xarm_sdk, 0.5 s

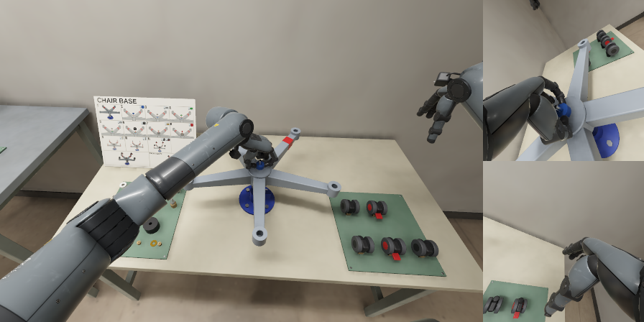R 499 -578 371, 0 -1 -100, 82 -57 0, 96, tips 17 -13 122, 29 106 123, 6 107 125, -18 107 121. L 598 -160 185, 0 -3 -100, -15 99 -3, 11, tips 17 -27 108, 25 -64 109, 6 -45 63, -13 -42 57. Base. Head -10 46. Camera 130 -14 711, 69 -12 -72, -18 -98 0
right.set_servo_cartesian([498.9, -578.2, 370.9, 179.8, 0.4, 55.6])
right.set_gripper_position(850)
right.move_thumb(16.9, -12.7, 121.9)
right.move_index(29.1, 106.0, 123.5)
right.move_middle(5.6, 107.0, 124.6)
right.move_ring(-18.0, 106.8, 121.1)
left.set_servo_cartesian([597.8, -159.6, 185.4, -178.4, -0.4, -171.6])
left.set_gripper_position(96)
left.move_thumb(17.3, -27.0, 107.6)
left.move_index(25.5, -63.7, 109.4)
left.move_middle(5.6, -45.0, 63.3)
left.move_ring(-13.5, -42.0, 56.8)
base.move(0.0, 0.0, 0.0)
head.move(-10.1, 45.9)

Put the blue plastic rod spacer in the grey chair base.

right.set_servo_cartesian([498.8, -578.1, 371.0, 179.8, 0.3, 55.7])
left.set_servo_cartesian([597.9, -159.8, 179.2, -178.4, -0.3, -171.6])
left.set_gripper_position(141)
left.move_thumb(17.4, -22.6, 108.2)
left.move_index(25.6, -67.4, 109.7)
left.move_middle(5.6, -45.0, 63.2)
left.move_ring(-13.3, -41.3, 57.4)
head.move(-10.2, 45.9)
